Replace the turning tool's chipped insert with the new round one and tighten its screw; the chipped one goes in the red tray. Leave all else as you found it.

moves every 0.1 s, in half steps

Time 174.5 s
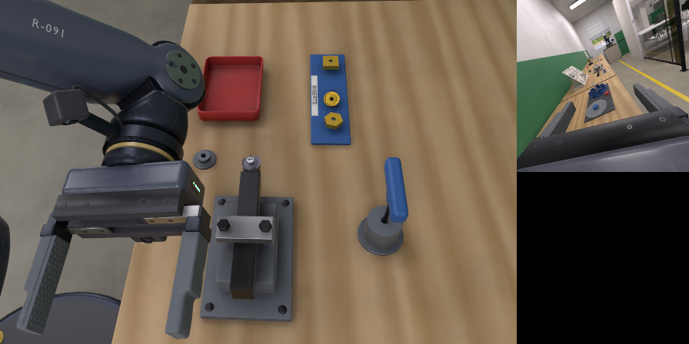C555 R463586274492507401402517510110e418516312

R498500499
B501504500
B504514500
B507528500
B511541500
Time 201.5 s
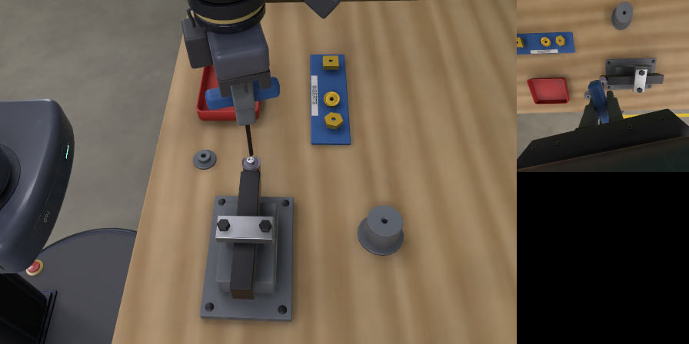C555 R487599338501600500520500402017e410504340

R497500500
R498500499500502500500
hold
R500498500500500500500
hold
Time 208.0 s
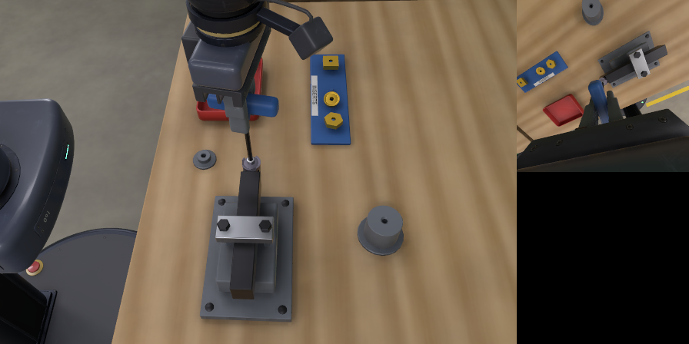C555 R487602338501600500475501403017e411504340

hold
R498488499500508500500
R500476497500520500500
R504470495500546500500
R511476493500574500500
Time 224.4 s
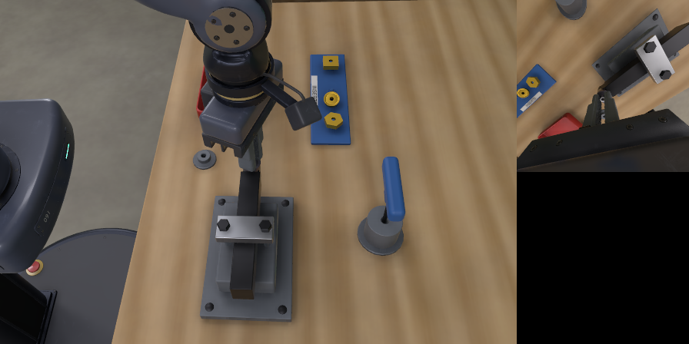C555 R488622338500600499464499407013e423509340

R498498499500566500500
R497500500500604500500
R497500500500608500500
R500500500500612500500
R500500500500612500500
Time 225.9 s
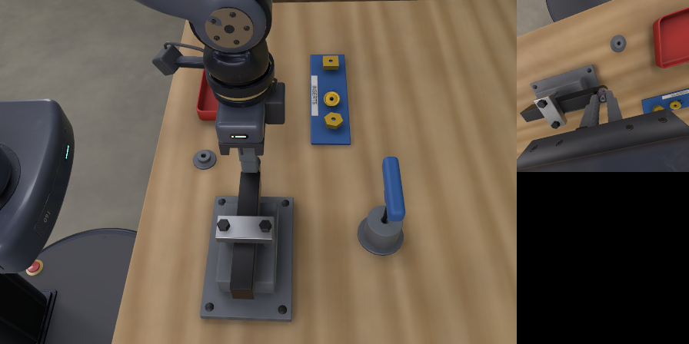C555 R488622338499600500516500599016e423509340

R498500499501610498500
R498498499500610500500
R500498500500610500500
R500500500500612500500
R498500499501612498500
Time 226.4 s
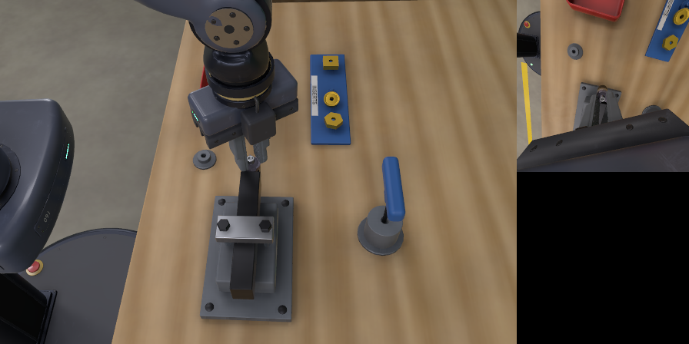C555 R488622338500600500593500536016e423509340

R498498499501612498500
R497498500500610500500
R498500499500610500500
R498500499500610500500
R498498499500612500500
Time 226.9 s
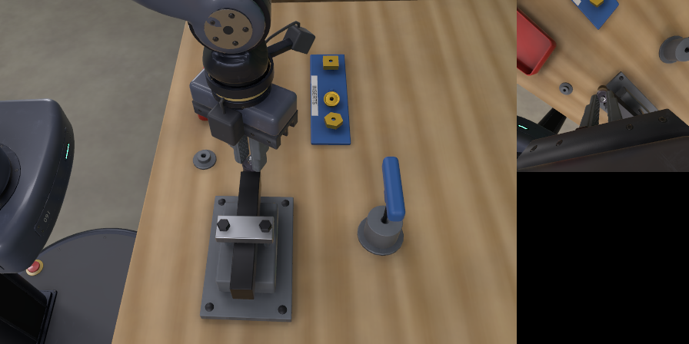C555 R488622338500600500584500446016e423509340

R500498500500612500500
R500500500501602498500
R498500499498564499500
R498498499498522499500
R498498499500504500500
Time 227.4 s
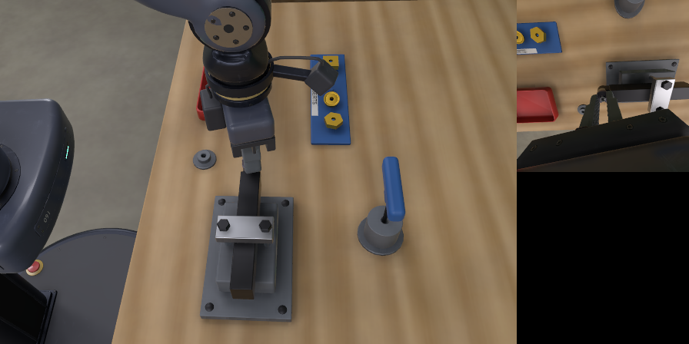C555 R488622338500600499519499402016e423509340

R498500499500500500484
hold
hold
hold
hold
hold
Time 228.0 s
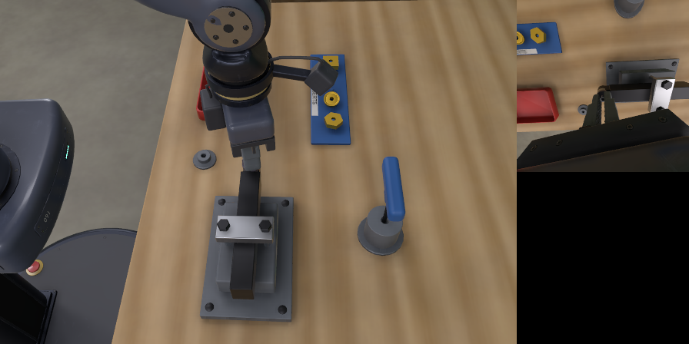C555 R488622338500600499519499402008e423509340

R498498499500454500500
R498498499500408500500
R498498499500392500500
R498498499499390502500
R498498499499390502500
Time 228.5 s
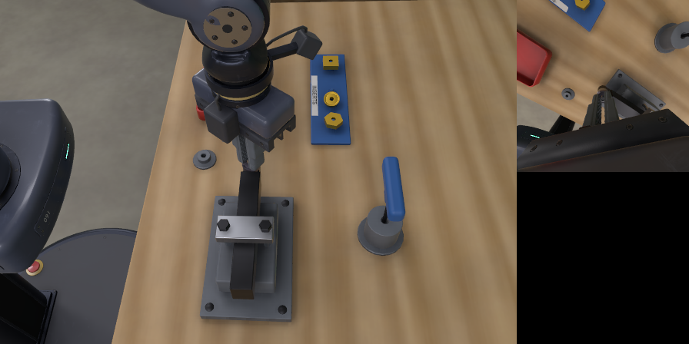C555 R488622338500600499582499442008e423509340

R498498499500390500500
R498498499500388500500
R498498499499388502500
R498498499499388502500
R498500499499390502500
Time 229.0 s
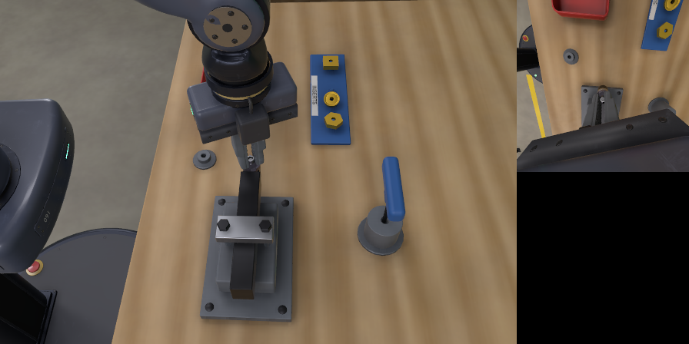C555 R488622338500600499595500531008e422508340

R498500499499388502500
R498498499499390502500
R498498499499390502500
R498498499500390500500
R498498499500390500500
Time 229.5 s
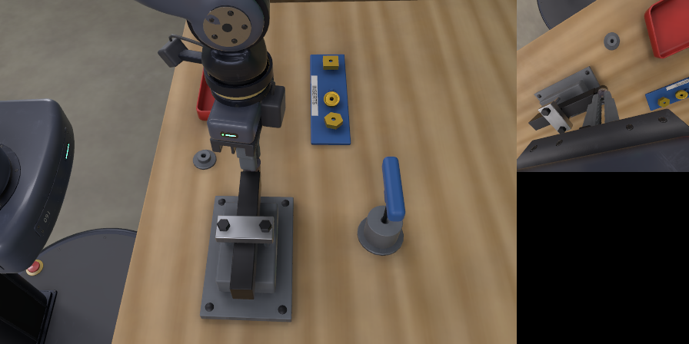C555 R487622338500600499511501599008e422508340

R500500500499388502500
R500498500499390502500
R500498500499388502500
R500498500500386500500
R500498500500390500500
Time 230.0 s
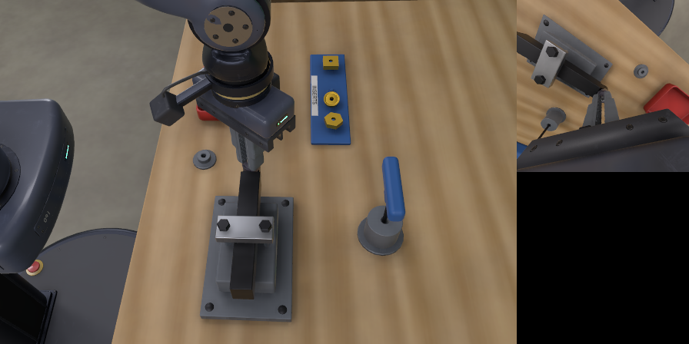C555 R488622338500600499426501567008e422509340

R500498500500390500500
R500500500500390500500
R500500500500388500500
R500498500500388500500
R498498499499390502500
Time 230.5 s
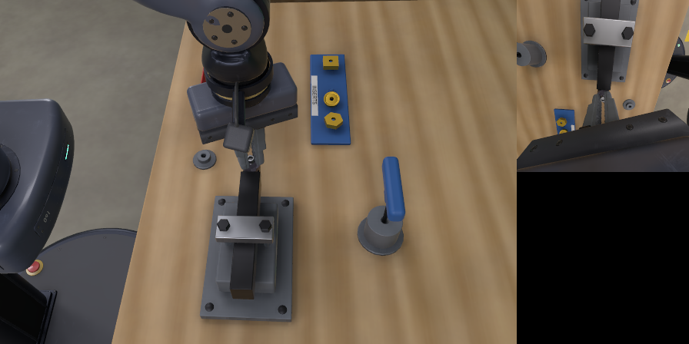C555 R488622338500600500408500460008e422508340

R498498499499388502500
R498500499500390500500
R498500499500406500510
R498500499500484500507
R498500499500564500500
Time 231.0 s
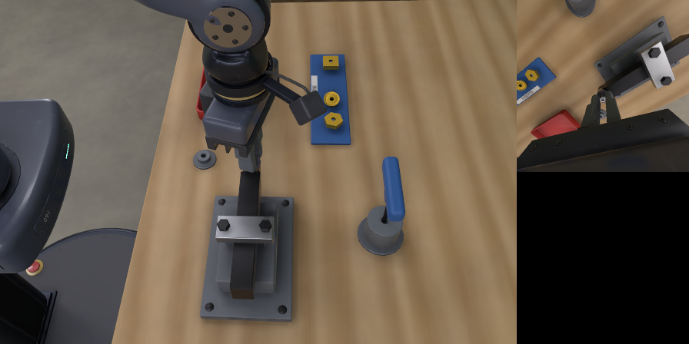C555 R488622338500600500461500408016e422509340

R498498499500604500500
R499498502501612498500
R497498500501612498500
R498500499500612500500
R500500497500610500500
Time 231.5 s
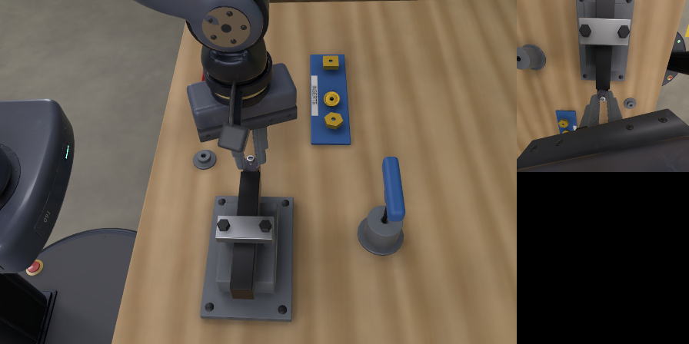C555 R488622338500600499401500484015e422508340

R500500500500610500500
R498498499501612498500
R498498499501612498500
R498498499500612500500
R500500500500610500500
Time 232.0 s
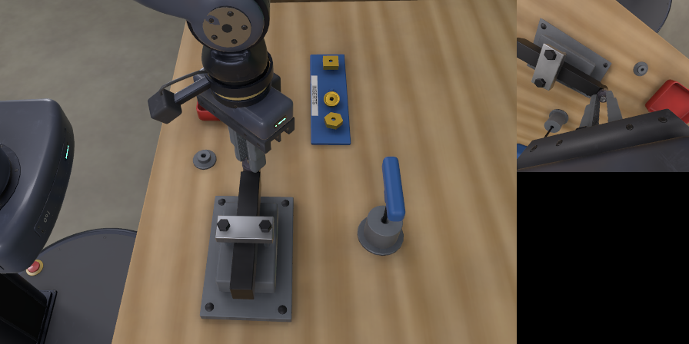C555 R488621338500600499437501578015e422508340

R498500499500610500500
R497500500501612498500
R498500499501612498500
R498498499501612498500
R498498499500610500500
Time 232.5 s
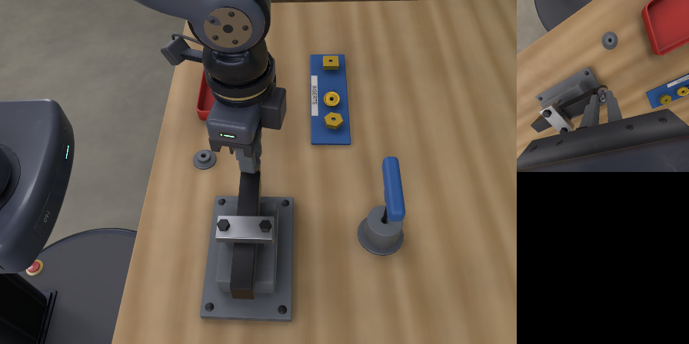C555 R488622338500600499536501593015e422509340

R497498500500608500500
R500500500501610498500
R498500499501612498500
R498500499500612500500
R498498499500608500500
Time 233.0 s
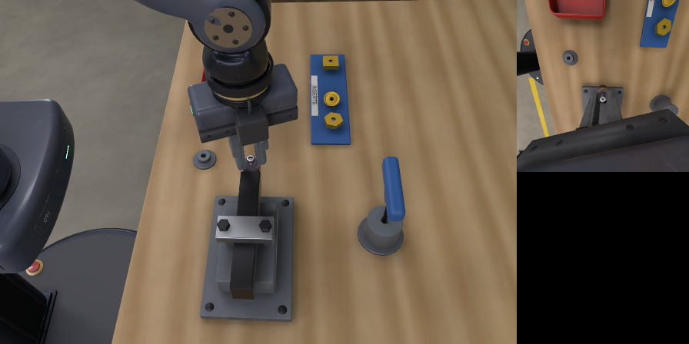C555 R488622338500600499599501517015e423509340

R500498500501610498500
R498500499501612498500
R498500499500612500500
R498500499500610500500
R499498502500610497500
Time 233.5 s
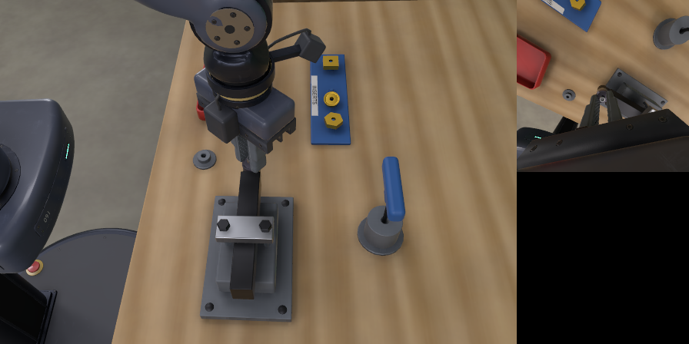C555 R488622338499600500564500423015e423509340

R497498500500604497500
R498498499500566500500
hold
R500500500500504500500
R498500499500500500484
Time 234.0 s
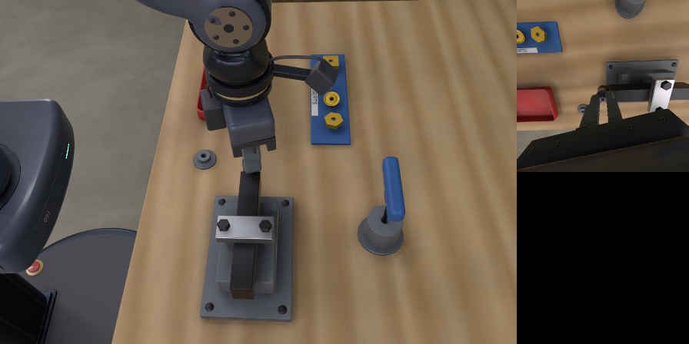C555 R488622338500600499520499402015e423509340

hold
hold
hold
hold
hold
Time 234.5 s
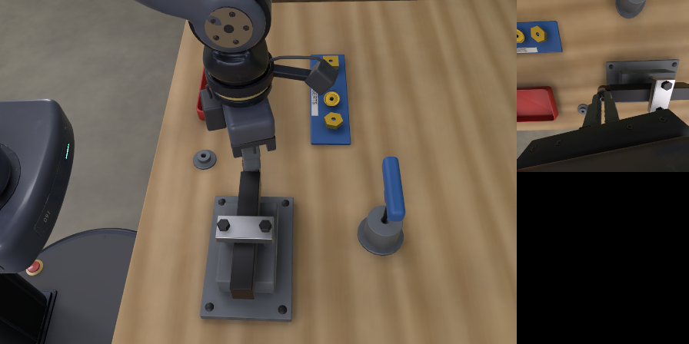C555 R488622338500600500520500402009e423509340

R498498499500454500500
R498498499500408500500
R498498499500390500500
R498498499500388500500
R498498499500390500500
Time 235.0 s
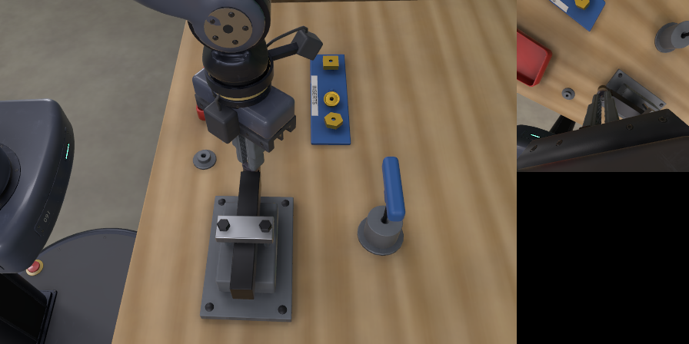C555 R488622338500600500575500434009e422509340

R498498499500388500500
R498498499500390500500
R498498499500388500500
R498498499499390502500
R498498499499388502500
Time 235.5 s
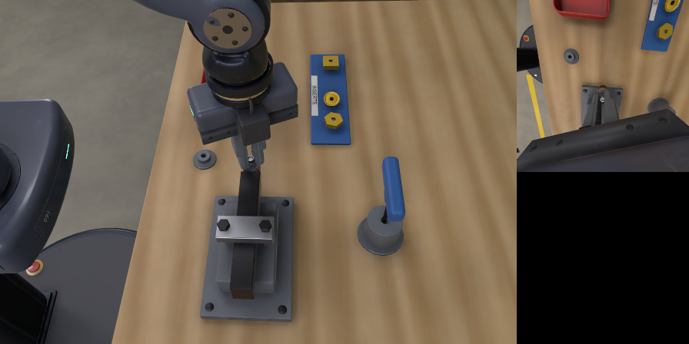C555 R488622338500600500595500532009e423509340

R498498499502390501500
R498498499502392501500
R498498499500388500500
R498498499500390500500
R498498499500390500500
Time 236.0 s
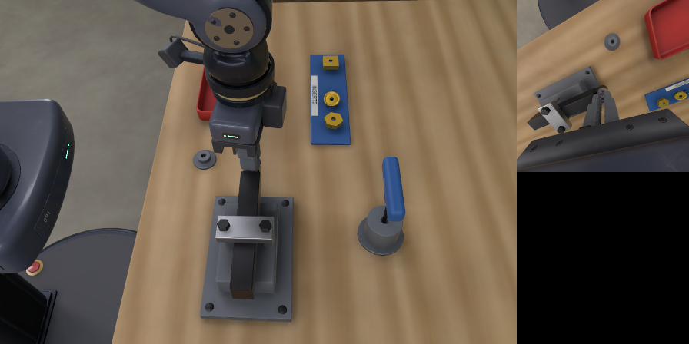C555 R488622338499600500510500600008e423509340

R498500499500390500500
R498500499500388500500
R498500499500392500500
R498498499500390500500
R498498499500388500500
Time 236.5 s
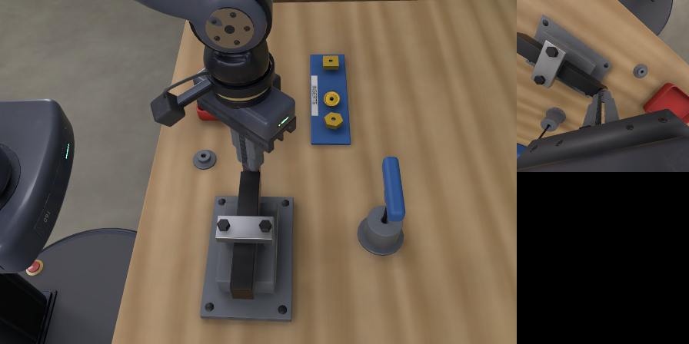C555 R488622338499600500426500567008e423509340

R500498500498390499500
R500498500498390499500
R498498499500388500500
R498500499499390502500
R498500499500390500500
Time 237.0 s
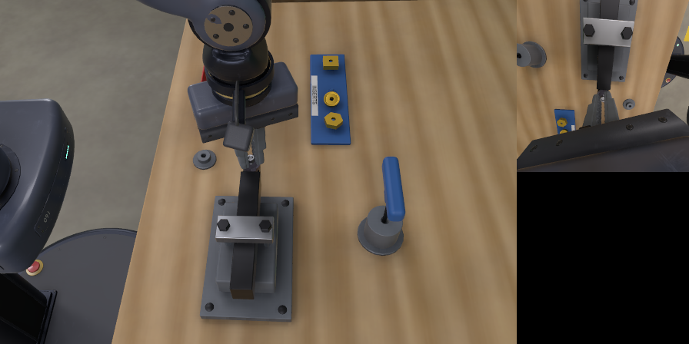C555 R488621338500600499408499461008e423509340

R498500499500388500500
R498496499500388500500
R500496500500394500500
R498498499500436500500
hold
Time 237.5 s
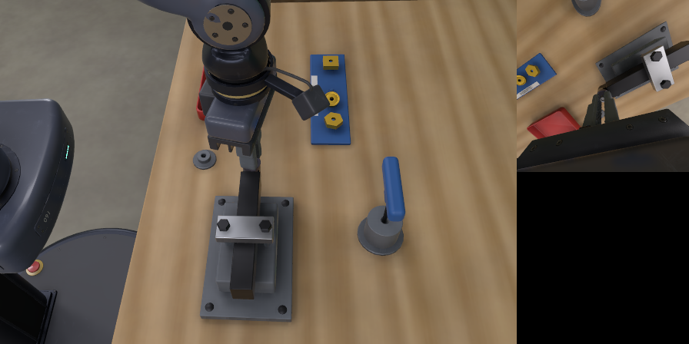C555 R488621338500600499474499403008e422508340

R498498499500498500500
hold
hold
R498488499
R496478502
R484474510500506500500
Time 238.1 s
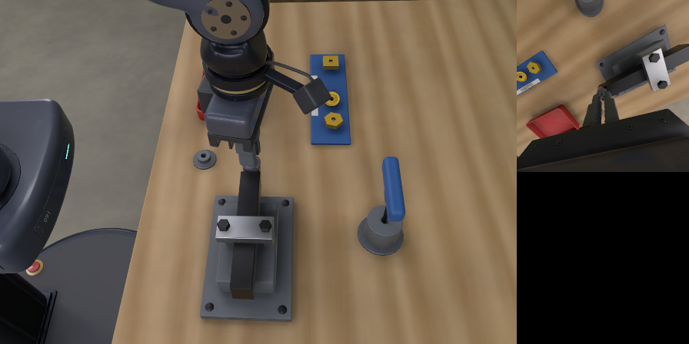C555 R487619338500600499475499403008e421508340

R471476523500514500500
R452488540502522501500
R437502555502528501500
R436524553500530500500
R445546545501528498500
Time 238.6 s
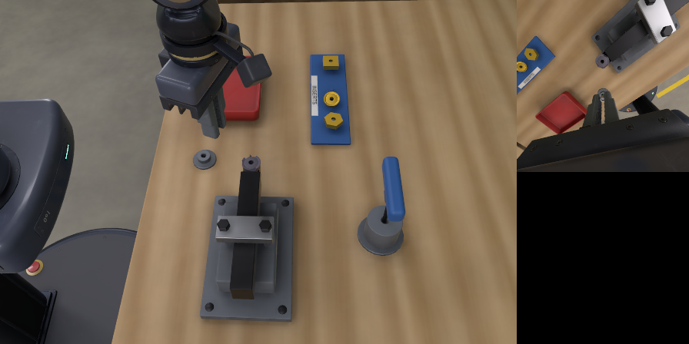C555 R476617348500600499458499409008e411504344

R463562532503522500500
R478568518502516501500
R489554507502512501500
R495534503500508500500
R497516500
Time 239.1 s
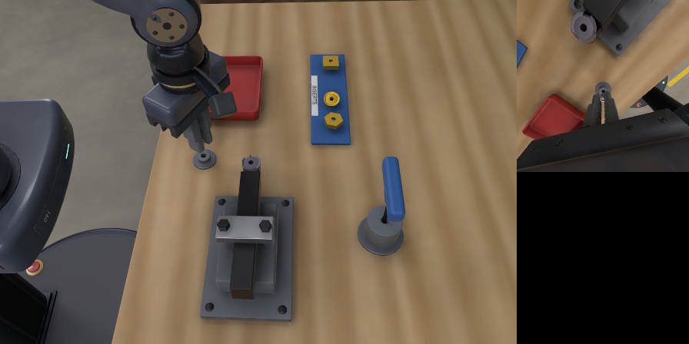C555 R469632354499600500443500418008e418507347

R497506500
R498502499
hold
hold
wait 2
R500506497
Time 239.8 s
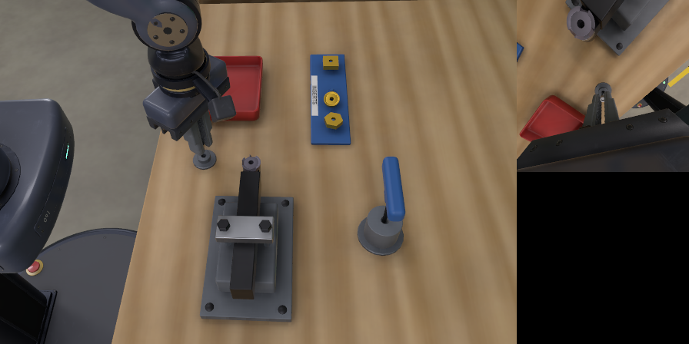C555 R469634355500600500442500418008e419507347

R498514496
R498516496
R498512499501500498511
R500506500
R498502499500500500500
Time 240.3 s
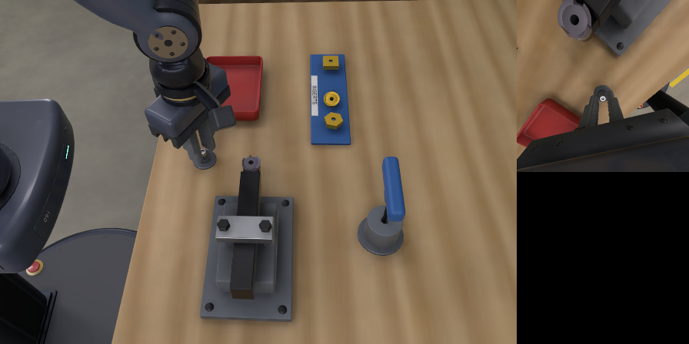C555 R468637354500600500442500418018e421508347

hold
hold
hold
R501484498498502499500
R504468495493506496520
R513462490482514490500
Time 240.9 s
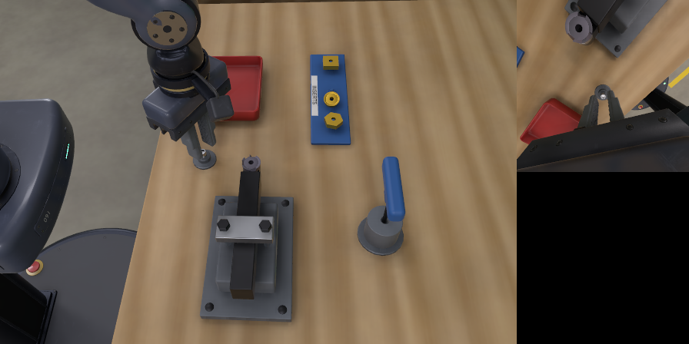C555 R469633354502600496440498420019e419507347

R524464486471520484500
R528464484465524482500
R530464483465528479500
R532464482466528475500
R534464481466526472500
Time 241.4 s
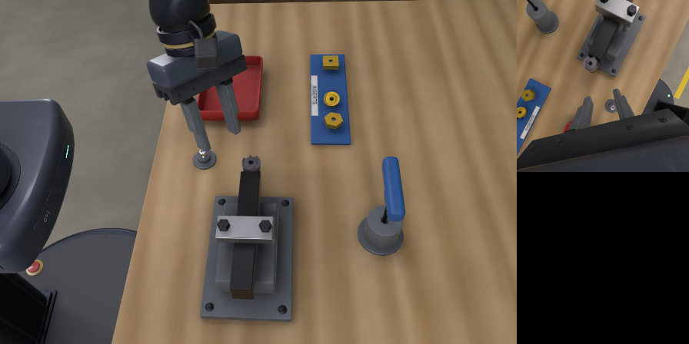C555 R478623349516591463421489439039e415506352

R533466478466524472500
R531470474466524469500
R531476468468522469500
R528482463473518470500
R519490467481512479500
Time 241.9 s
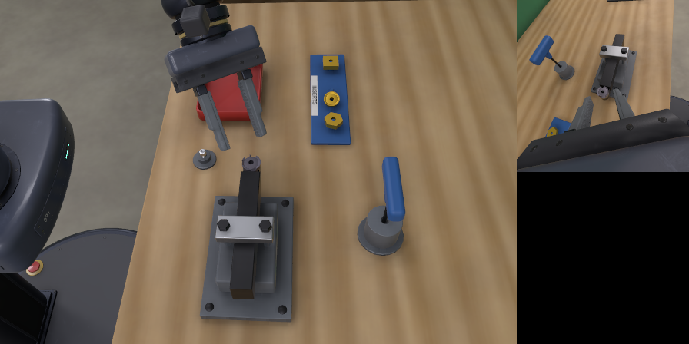C555 R486617342528571435409498458039e420509357

R511498473489508488500
R505502484495504493500
R502500491
R500498497498500499500
hold
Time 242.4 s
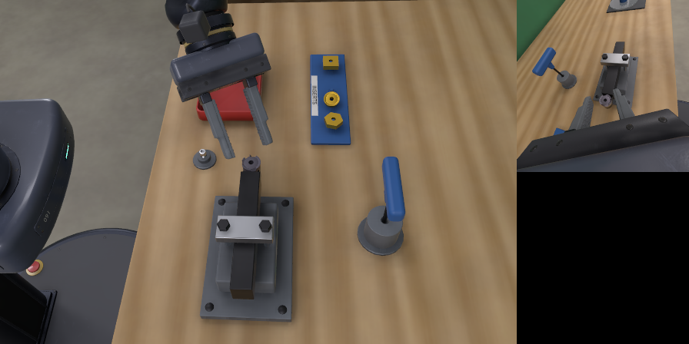C555 R488617339529567432408500460039e423510358

R498500499
hold
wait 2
R501512493500500500493
R502522488
R503524490
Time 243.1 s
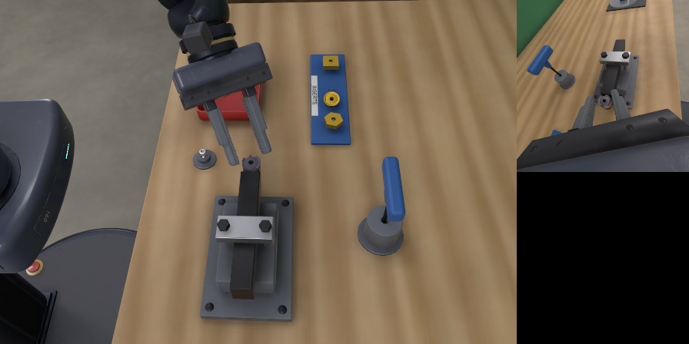C555 R488620337529567432408500460032e425511358

R501518493501500498500
R498512496
hold
hold
R500498500500500500467
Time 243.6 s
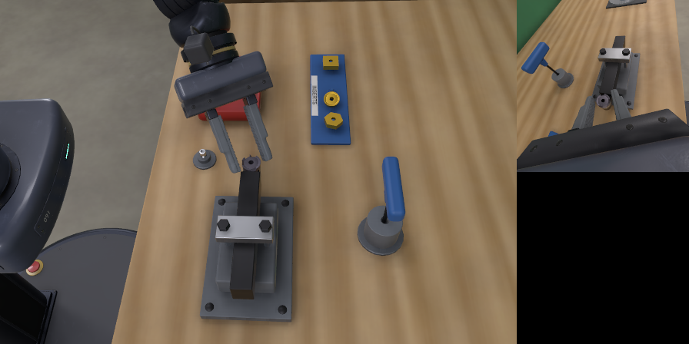C555 R488622337530567432408500460032e427513359

hold
hold
hold
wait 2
R498488506502496501500
R496478517503488503500
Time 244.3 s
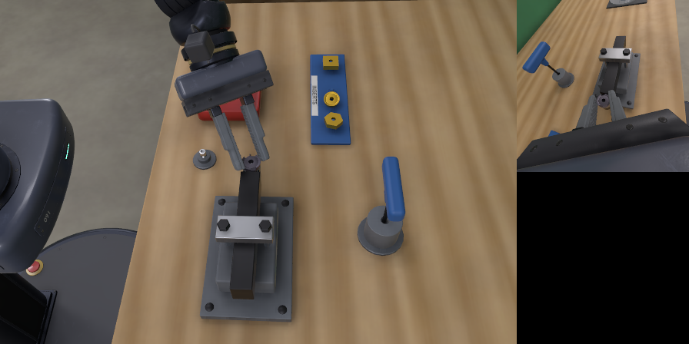C555 R488622337530567432408500460023e426512359

R491486542508474506500
R487498567509460508500
R484508583509450508500
R485512585509448505500
R486512587506446502500
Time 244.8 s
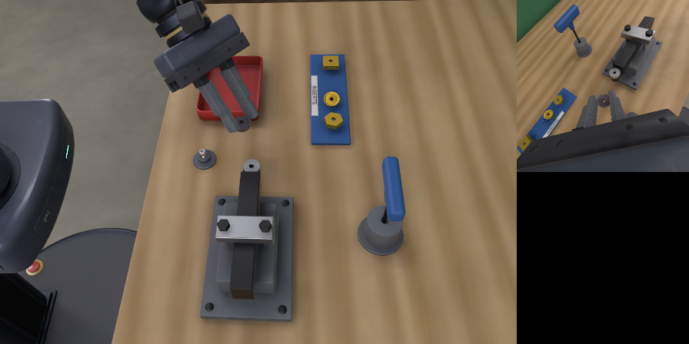C555 R485621356548574452430499429023e416508360

R488512588504446498500
R485514591501444496500
R484518593499446492500
R485524585498454490500
R485526575496460489500
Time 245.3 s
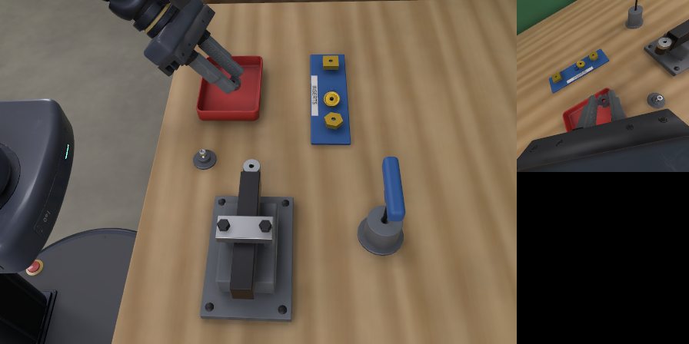C555 R481625378567571478468501405023e413508367

R489524555496472492500
R493518531498486496500
R499510514500494497500
hold
hold
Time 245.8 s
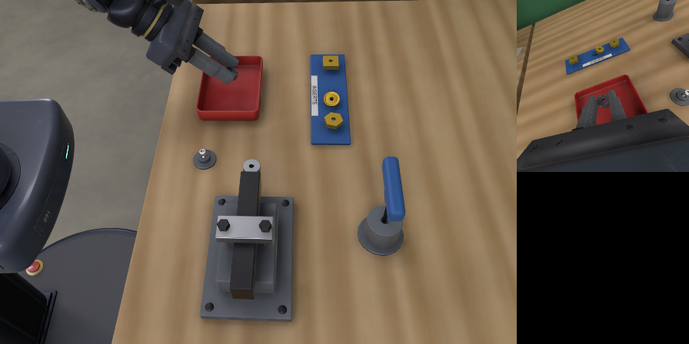C555 R480630389573567489485500401023e415512373

hold
hold
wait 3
R497510497
R494522498
R496528499
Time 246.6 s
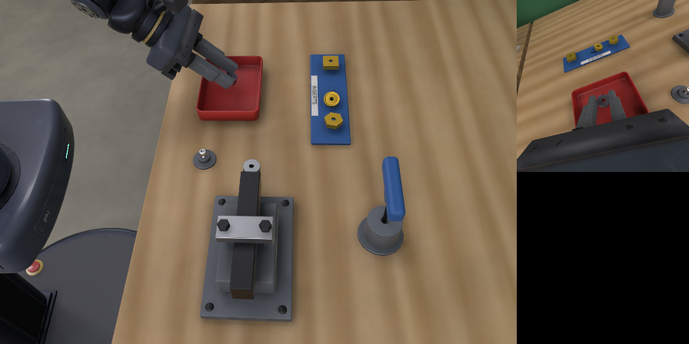C555 R479633389573567489485500401023e417513375

R498526499
R498524499
R498518499500500500513
R500510497
hold
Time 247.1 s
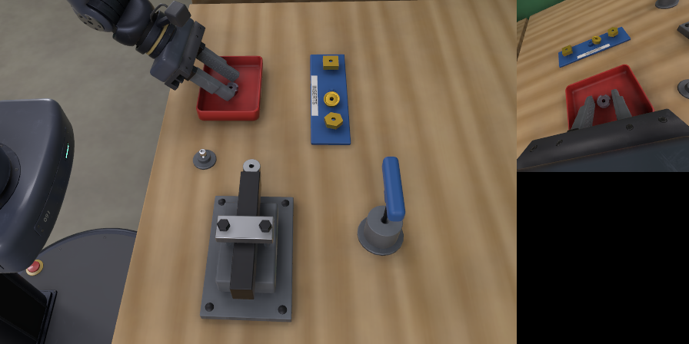C555 R479639389573567489485500401036e421517380

R500500497
hold
hold
R498480499
R500460497502502501504
R513450490509514508500
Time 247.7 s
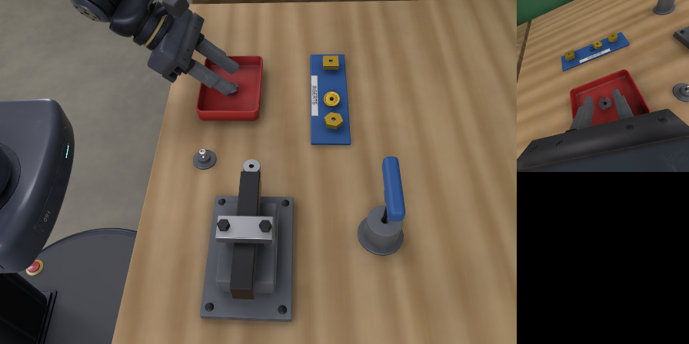C555 R479633388572568488483500401040e418514377

R531450487517530514500
R545468485522548521500
R554490485524560525500
R558500483522566523500
R558502480519570521500
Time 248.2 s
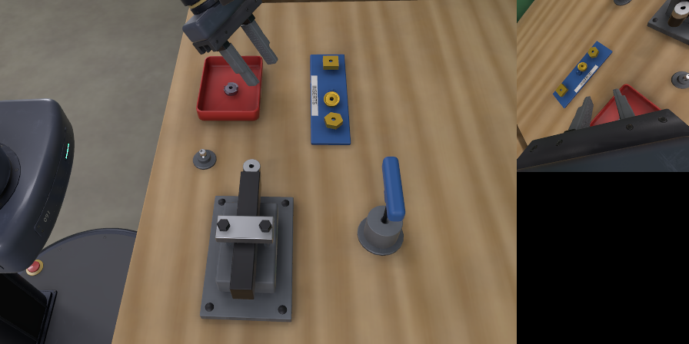C555 R493628385548583472436511424040e421512369

R555502480515572517500
R556500481509574515500
R556500481501574511500
R556502481496574507500
R556508481491570505500
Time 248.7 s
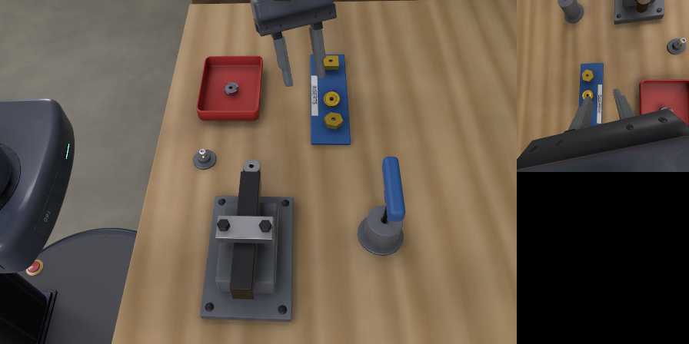C555 R509629380511588454401504484040e439526373

R555512483487564503500
R543514486489544501500
R527512489493526499500
R513508493496514499500
hold
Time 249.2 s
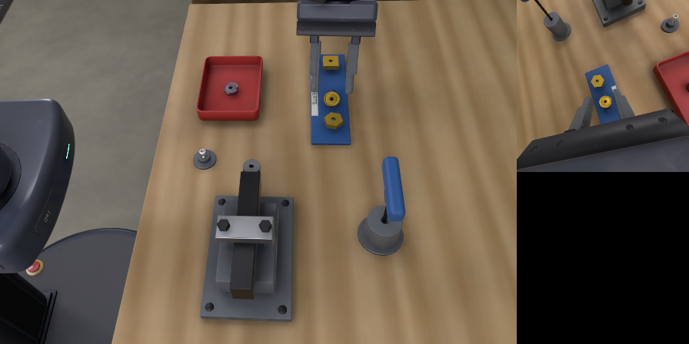C555 R518632377494584446401503515040e453543375

hold
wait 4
R498498499
R500500497500500500493
R500508497
R498516499500502500500
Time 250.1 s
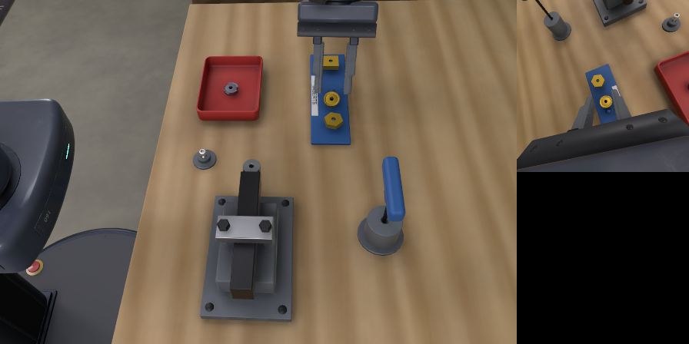C555 R518633377495584446401503514033e454544375

R498520499
R498518499
R498514499
R498510499
hold
